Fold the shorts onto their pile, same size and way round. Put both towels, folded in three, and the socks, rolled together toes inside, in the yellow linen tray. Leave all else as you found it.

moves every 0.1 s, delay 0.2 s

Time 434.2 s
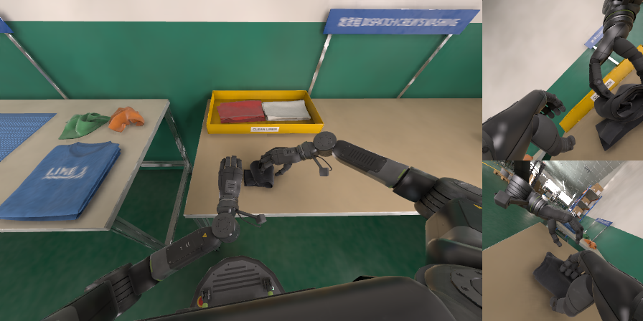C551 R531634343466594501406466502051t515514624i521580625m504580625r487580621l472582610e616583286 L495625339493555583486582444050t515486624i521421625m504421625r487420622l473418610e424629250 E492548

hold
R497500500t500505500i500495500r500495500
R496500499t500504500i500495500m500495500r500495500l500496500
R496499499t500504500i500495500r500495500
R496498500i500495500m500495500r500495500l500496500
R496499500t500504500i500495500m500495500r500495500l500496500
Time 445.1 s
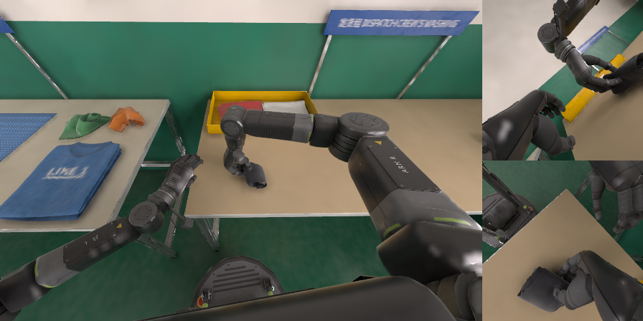C551 R506627341557582506419558490019t515530624i522565625m504564625r488563621l472564609e569566320 L461623338518565574464575444050t515486624i521421625m504421625r487420622l473418610e381601241 E492548

R494500498497500520500t501512497i500496499m500499499
R495501499497500519500t502517495i500493498m500497499r500497500l500497500
R495501499498500518500t501512497i500495499e521512490
R497501499499501517500t500505499m500498500e519511490
R499500499499501511500t499498501i500501501r500498500l500498500
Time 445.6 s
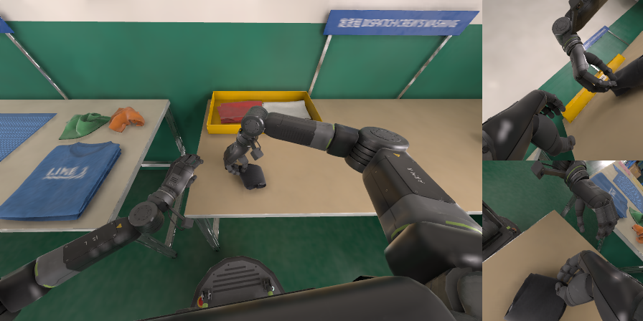C551 R501628341526596502404526489003t516543621i521559624m504562624r488560621l472562609e581573316 L461623338518565574464575444050t515486624i521421625m504421625r487420622l473418610e381601241 E492548

Rt499496502
Rt499495502i500502501m500500501r500498500l500498500
Rt500495502
R500499499r500498500l500498500
Rt500490501i500503500m500502500r500506500l500506500
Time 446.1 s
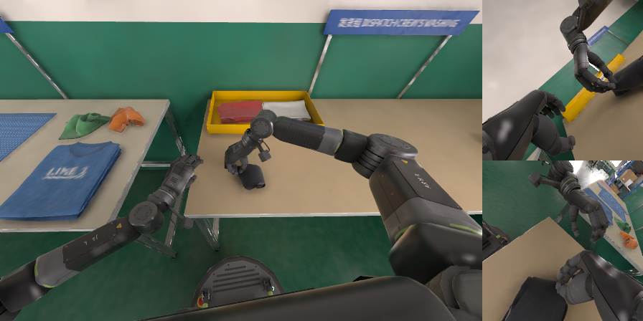C551 R500629340514599501402514489004t515541623i521560625m504561625r488558621l472560609e587576313 L461623338518565574464575444050t515486624i521421625m504421625r487420622l473418610e381601241 E492548

Rr500506500
Ri500502501
hold
hold
Ri500501500r500501500 L500499499499500500500
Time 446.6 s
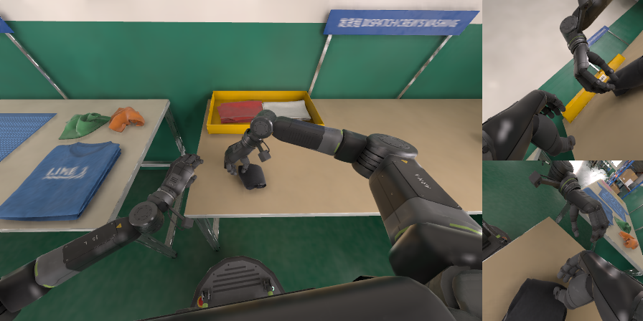C551 R500629340514599501402514489017t515531624i521563626m504563625r488563621l472566609e587576313 L461623338518565574464575444050t515486624i521421625m504421625r487420622l473418610e381601241 E492548

R502496499500499501500t500493500i500506499m500506500r500506500l500506500 L498497500498500501500
R504493499t500488500i500512499m500512500r500510500l501511500 L496495501497499501500
R505491499501499501500t500483501i500516500m500516501r500516500l500513500 L493493503495498502500
R504491499501499501500t500482500i500518500m500518500r500513501l500518500 L490492503492498502500
R504492499500499501500t500482500i500518500m500517500r500518500l500518498 L488490504491498502500
R504493499499499501500t500482500i500517500m500518500r500517500l500517496 L489490503491498502500
